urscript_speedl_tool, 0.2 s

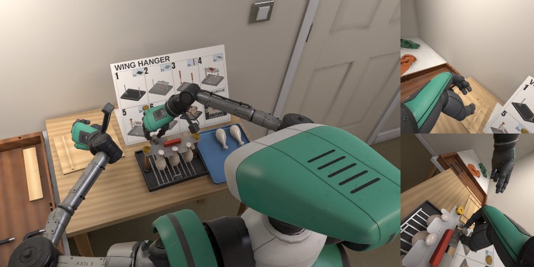R -72 1035 865, -8 97 22, -93 0 -37, 7, tips 15 31 124, 16 61 126, 7 44 67, -10 42 59, -22 41 54. L -253 952 823, 12 64 76, 99 -1 -15, 29, tips 15 -24 124, 24 -69 125, 6 -69 125, -10 -40 66, -22 -40 60. Base. Camera 1166, 6 76 65, 100 -8 0

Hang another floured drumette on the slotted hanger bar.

speedl(in_tool([0.045, -0.003, 0.002, -0.03, -0.34, 0.01]), a=5) # right
rq_move(255) # right
set_thumb([0.003, -0.007, 0.002]) # right
set_index([0.003, 0.001, 0.005]) # right
set_middle([0.000, 0.000, 0.000]) # right
set_ring([0.000, 0.000, 0.000]) # right
set_little([0.000, 0.000, 0.000]) # right
speedl(in_tool([0.000, 0.000, 0.000, 0.00, 0.00, 0.00]), a=5) # left
rq_move(177) # left
set_thumb([0.000, 0.000, 0.000]) # left
set_index([0.000, 0.000, 0.000]) # left
set_middle([0.000, 0.000, 0.000]) # left
set_ring([0.000, 0.000, 0.000]) # left
set_little([0.000, 0.000, 0.000]) # left
set_base([0.000, 0.000, 0.00])
